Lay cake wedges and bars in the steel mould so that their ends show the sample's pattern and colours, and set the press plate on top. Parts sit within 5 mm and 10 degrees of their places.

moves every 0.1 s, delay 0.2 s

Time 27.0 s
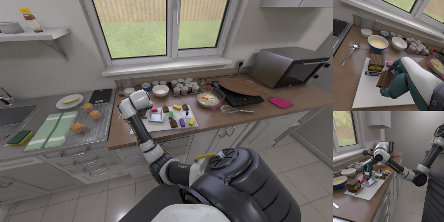C544 R463618379481598504521500598035t516512625i515581626m506544569r490541561l479540555e496620296 E460543

R515488512496498480500
R515488512496498481500
R514490511497497481500
R513492510497497480500t500505499i500496499
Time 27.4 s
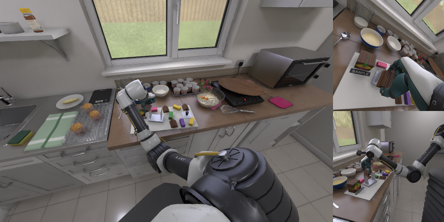C544 R471614384508600498519501598035t516512625i515580626m506544569r490541561l479540555e493613305 E460543

R512494510497498480500
R510498508498498481500
R508503507498498481500
R505507504498498483500
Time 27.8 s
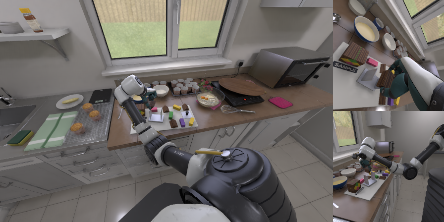C544 R477612388535594494515500599034t516513624i515580625m506544569r490541561l479540555e491609309 E460543

R502508501498498486500
R500507499499499492500
R499503498500499496500
hold
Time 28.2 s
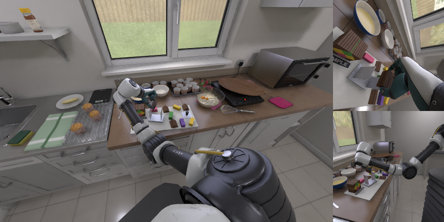C544 R479616390552585493513500599034t516513624i515580625m506544569r490541561l479540555e489608309 E460543

hold
hold
R500506499
R500515499
R500525498
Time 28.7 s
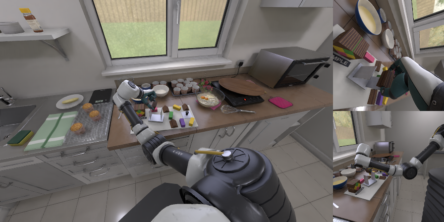C544 R479616390553584493512500599034t516513624i515580625m506544569r490541561l479540555e489608308 E460543

R500531498
R500535498
R501534498500499501500
R501528498t499504500
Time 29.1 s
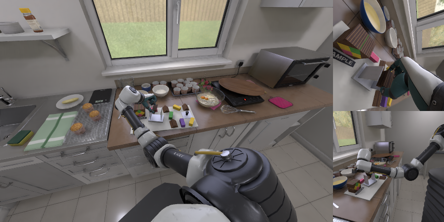C544 R479627389553584493513500599033t516513624i515580625m506544569r490541561l479540555e491612305 E460543

R500520498
R499510499501500503500
R499503499501500506500
R500500499502500512500
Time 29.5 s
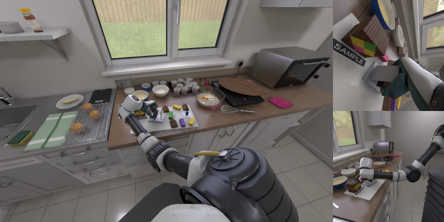C544 R479638389553585493512500599033t515513624i515580625m506544569r490541561l479540555e493615303 E460543

R500500499502500516500
R500500499502500518500
R500499499502500518500
R499499498502500519500
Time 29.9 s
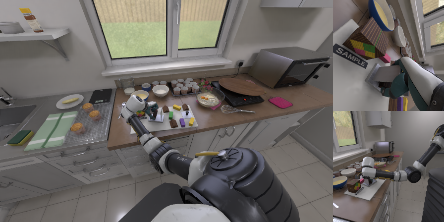C544 R478639390537593496512500599033t514513624i515580625m506544569r490541561l479540555e498618303 E460543

R499500498503500519500
R498502499503500518500
R497503499502500518500
R495505499501500515500
